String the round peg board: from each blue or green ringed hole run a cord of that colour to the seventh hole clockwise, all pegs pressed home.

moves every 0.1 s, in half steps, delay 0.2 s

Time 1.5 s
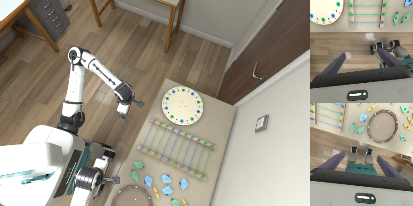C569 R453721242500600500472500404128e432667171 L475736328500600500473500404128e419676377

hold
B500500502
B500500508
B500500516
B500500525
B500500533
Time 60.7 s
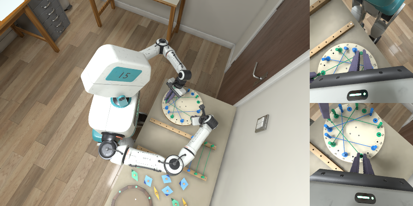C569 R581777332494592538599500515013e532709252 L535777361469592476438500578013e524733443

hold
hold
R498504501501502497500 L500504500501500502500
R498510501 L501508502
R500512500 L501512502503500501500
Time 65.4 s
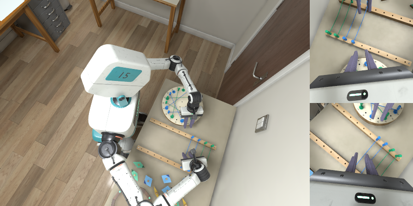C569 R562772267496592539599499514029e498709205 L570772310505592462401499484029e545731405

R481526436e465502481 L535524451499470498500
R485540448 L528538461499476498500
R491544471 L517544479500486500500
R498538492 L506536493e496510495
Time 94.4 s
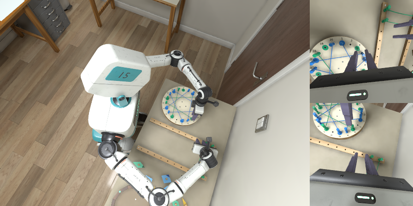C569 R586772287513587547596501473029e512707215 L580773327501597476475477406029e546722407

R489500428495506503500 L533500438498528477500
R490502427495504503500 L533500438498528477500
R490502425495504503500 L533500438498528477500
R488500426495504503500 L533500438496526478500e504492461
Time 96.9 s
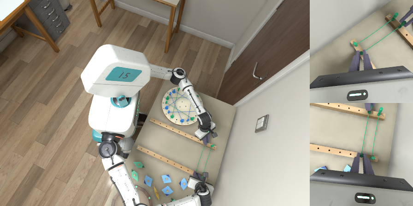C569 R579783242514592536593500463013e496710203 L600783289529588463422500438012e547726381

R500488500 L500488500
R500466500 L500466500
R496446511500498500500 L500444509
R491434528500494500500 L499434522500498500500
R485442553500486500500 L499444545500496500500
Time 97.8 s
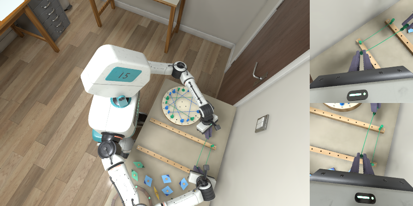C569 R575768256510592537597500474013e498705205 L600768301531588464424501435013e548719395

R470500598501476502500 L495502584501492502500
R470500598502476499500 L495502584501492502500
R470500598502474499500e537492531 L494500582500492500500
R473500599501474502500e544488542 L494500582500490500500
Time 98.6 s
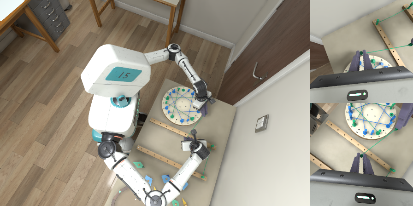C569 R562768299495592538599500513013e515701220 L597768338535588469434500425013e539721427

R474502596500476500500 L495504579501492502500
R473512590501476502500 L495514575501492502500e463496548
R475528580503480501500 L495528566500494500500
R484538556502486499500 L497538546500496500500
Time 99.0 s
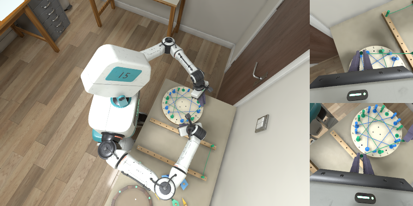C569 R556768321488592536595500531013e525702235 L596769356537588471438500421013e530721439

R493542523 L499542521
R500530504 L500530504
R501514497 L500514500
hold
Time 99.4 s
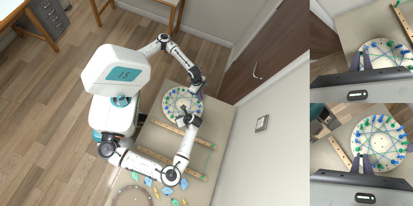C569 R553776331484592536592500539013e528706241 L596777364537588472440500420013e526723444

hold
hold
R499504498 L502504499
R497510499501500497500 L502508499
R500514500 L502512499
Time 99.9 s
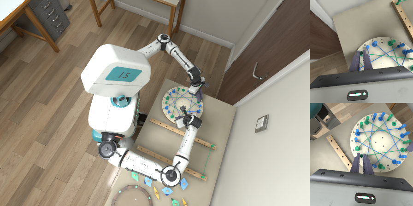C569 R554777330485592536592500539013e528706240 L596778364538588472440500420013e526724444

R500514500 L500512500502500499500
R500516500 L500518500
R500524500 L498526501
R499530498497500499500 L499530503502500504500
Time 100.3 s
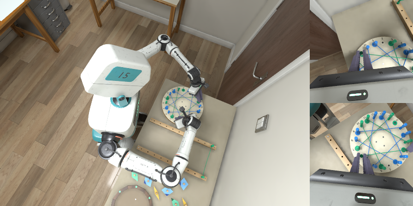C569 R553780330486592536592498539013e528707240 L596779364538588472440501420013e526725443

R501532497496500500500 L499534503
R503532497
R501522497
R501512497498500501500 L497520503
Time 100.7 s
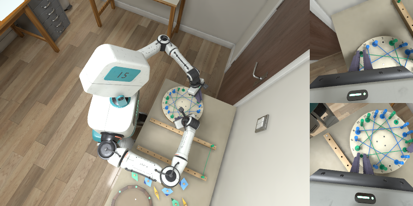C569 R553782330486592536592498539012e528708240 L596781364539588472440501420013e526725443

R502502499 L497510503502498504500
R502500499500500500500 L497508503
hold
L499508503
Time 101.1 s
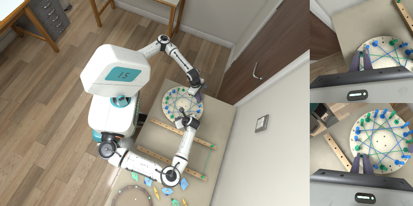C569 R553782330485592536592499540012e528708240 L596781364539588472440501420013e526725444

hold
L499508503501500502500
L499504503496500495500
L497502503494500492500
L498510501
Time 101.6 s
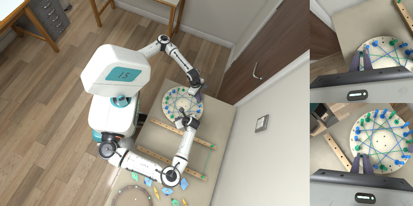C569 R553782330486592537592499539012e528708240 L596781364539587471440500420013e525726445

L498518501
L498528501
L499536503504500505500
L497536503
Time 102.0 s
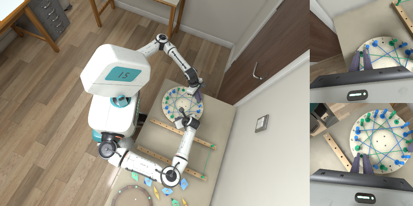C569 R553782330486592536592498539012e528708240 L596781364543585469440501420013e523726446

L497528503
L497516503502500504500
L498504501501500502500
L498500501
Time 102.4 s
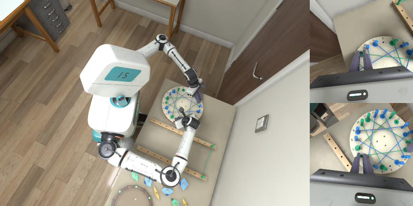C569 R553782330486592537592498539012e528708240 L596782364543585469440501420013e523727446

hold
hold
R502500499500500500516 L498500501500500500516
hold
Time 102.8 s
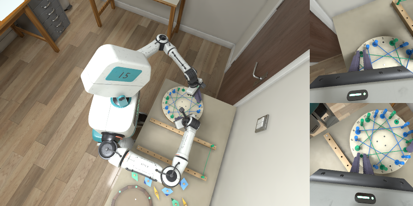C569 R553782330486592537592499539012e528708240 L596782364543585469440501420013e523727446

hold
hold
hold
hold
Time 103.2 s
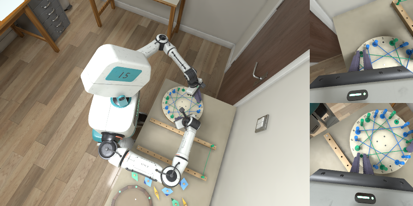C569 R553782330485592537592499539026e528708240 L596782364543585469440501420023e523727446

R499488498 L502486499
R499466498 L501466497e504482500
R508456479502510499500 L504456480e515478491
R519464447504522498500 L509462454500504500500
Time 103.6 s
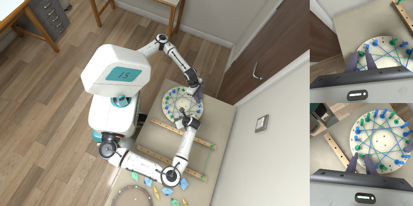C569 R554780330486592537592499539028e528707239 L596780364543585469440501420029e524725446

R531476424506530499500 L513474432500506500500
R534488416507534501500 L515488427500506500500
R533496414508534498500 L515496427498508501500
R533500414508534498500 L515500427500508500500
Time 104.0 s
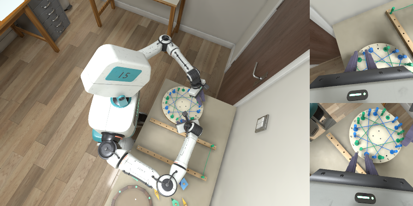C569 R558773318494591542597497522028e520705225 L598773353542585468438501422029e532724437

R533502414506534499500 L515500427499506498500
R535502413506534499500e448502449 L515500427499506498500
R534500416506534499500 L515500427499508498500
R534500416506534499500 L514500425499508498500
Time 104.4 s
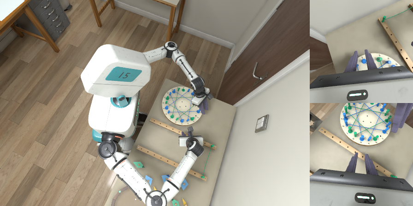C569 R566773298506588547600495496028e508706212 L601773337540585465434500425029e540725424

R536500415505534497500 L514500425498506501500e524496438
R535500413507534497500 L515500427500506500500e522492437
R533500414508536498500 L515500427499508498500e519494436
R533500414506536499500 L515500427499508498500
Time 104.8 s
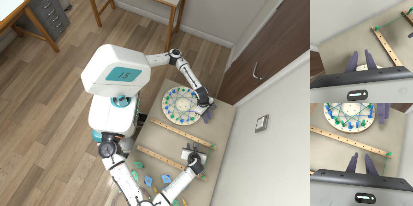C569 R573772280520585548595495470028e497708204 L604773320538585462430500429029e545724410

R536500415506534499500 L515500427499506498500
R536500415506534499500 L515498427499506498500
R533502414508534498500 L515500427499506498500
R533504414507534497500 L515502427497506499500
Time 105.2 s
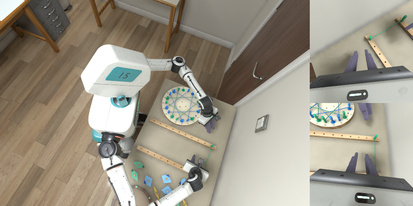C569 R581772260533582546583497445028e489710199 L607773304536584460426500433029e548723395

R533514419505532497500 L512514431497506499500
R529532429504530500500e492504497 L512532439499506498500
R518544450504522498500 L509542458
R510542478 L504544480500502500500
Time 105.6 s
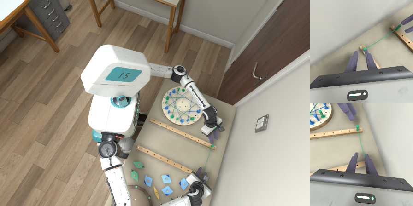C569 R588775242545579540567499426028e485712198 L610775288534584458422500437029e547724378

R503532497 L501532497
R501514502 L501516502
hold
hold
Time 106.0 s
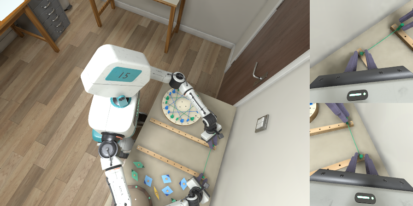C569 R590783238549579538562500421028e485714198 L611783284533584458422500438029e546728375

hold
hold
R500500500500500500472 L501498502500500500471
hold
L500500500
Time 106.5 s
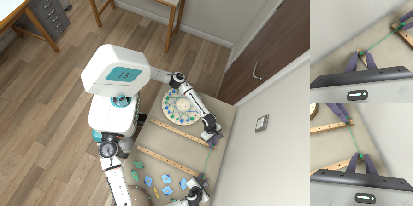C569 R590783237549579538562500421028e485714198 L611783284534584457422500438029e546728375

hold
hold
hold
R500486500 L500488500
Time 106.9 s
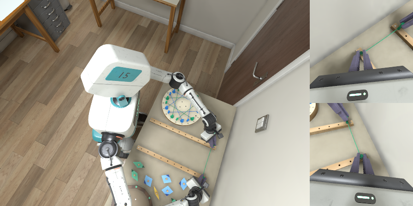C569 R590783237549579538562500421012e485714198 L611783284534584457422500438012e546728375

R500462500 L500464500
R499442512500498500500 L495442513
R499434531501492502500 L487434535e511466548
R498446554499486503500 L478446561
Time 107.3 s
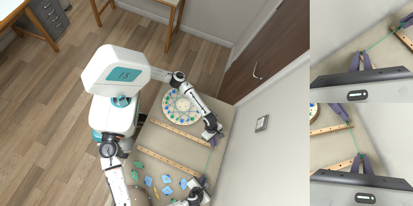C569 R590775238549578538562500422013e484712197 L610776285534584458422500438013e547725377

R500470575500482500500 L468472583
R498490587500480500500 L463492596
R498498591500480500500 L461500602
R498500591502480499500 L459502601e478504609
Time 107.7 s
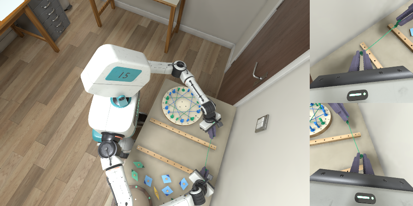C569 R589768253543579544572500430013e490709200 L604768302535584457422501438013e548722398

R497500594502478499500e542494524 L459502601e471500604
R497500594500478500500 L459502601e463500601
R500500595500478500500 L459504601
R500500595502478499500 L459504601
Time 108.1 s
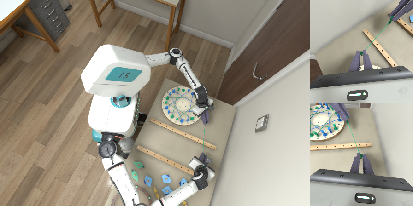C569 R589768274535579550582500443013e499708205 L596768324535584457422501438013e542723421

R498500596502478499500 L458502599
R497500598500478500500 L456502600
R500498599500480500500 L459502601
R500500599500478500500 L459502601
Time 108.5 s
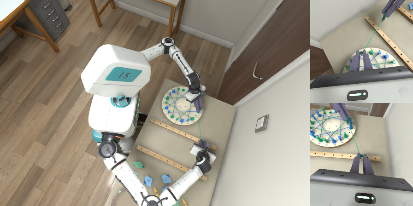C569 R589768296526579556591500458013e511708214 L587768347535584457422501438013e529723441

R498500600500478500500 L458502599
R498500605502478499500 L458502599
R500500604501478497500 L458502599
R500510599499480498500 L458512595
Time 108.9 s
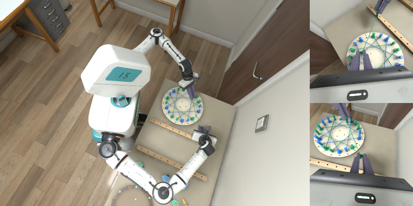C569 R589768318516579560597501474013e522709228 L578768369534584457422501438013e509721457

R499526593500482500500 L463526586
R500538566502486499500 L473538561
R500544529 L488544527
R502534504 L496534506
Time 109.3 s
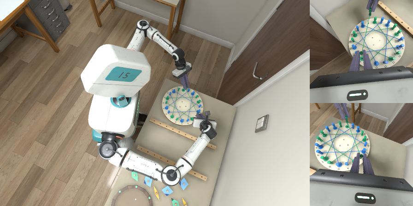C569 R588773338507579561599500488013e530714244 L570773387534584457422500438013e490716465

R501516497500500500500 L500516500
hold
hold
hold
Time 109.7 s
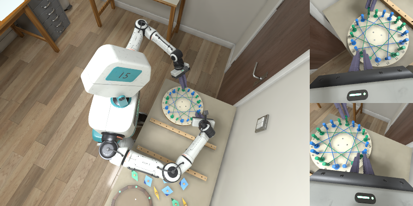C569 R589777338507579561599500488013e530716245 L569778388534584458422500438013e490716465

R499502498496500500500 L502500499
R499504498490500498500 L502502499
R499504498 L500504500499500498500
R500504500 L500506500
R502508499 L500508500
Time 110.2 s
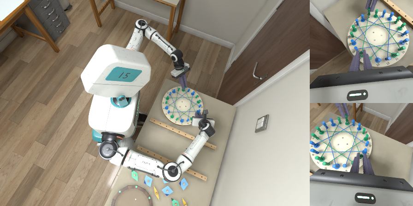C569 R588778338508581558599499489013e531714246 L570778387534584457422500438013e490716465

R502514499 L500512500
R499518498498500501500 L498518501
R499522498 L498528501501500502500
R499532498496500502500 L499532503503500505500
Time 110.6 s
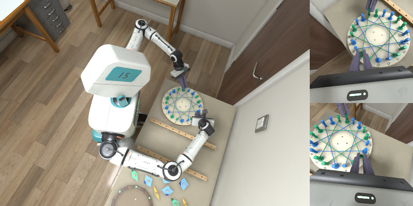C569 R588779338508581558599499488013e531715246 L570779387535583457422501438013e489716465

R499534498495500503500 L499534503
R499534498 L499534503
L497530503
R499522498496500502500 L497520503
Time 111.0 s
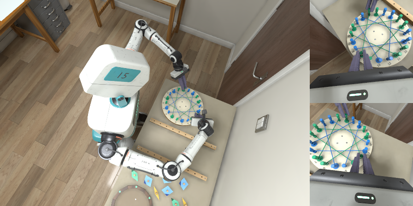C569 R588781338508581558599498488013e531716247 L570781387536583457421501438013e490717465

R499512498499500503500 L497510503502500504500
R501508497 L499508503
hold
hold
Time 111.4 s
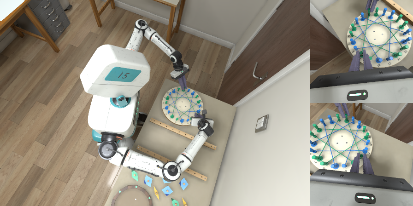C569 R588781338508581559599499488013e531716246 L570781387535583456421501438013e489717465

R500504500 L499504503496500495500
R500502500 L497502503490500492500
R500510500 L497510503
R499518498497500499500 L498520501
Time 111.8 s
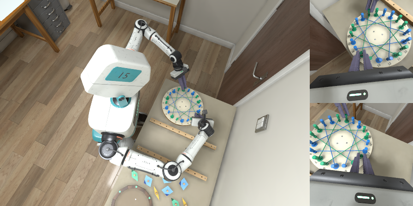C569 R588781338507581558599499488013e531716246 L570781387537580454421501438013e486715466

R501528497496500500500 L498530501504500505500
R501538497495500503500 L499538503505500506500
R501540497493500503500 L497536503
R500536496 L497528503
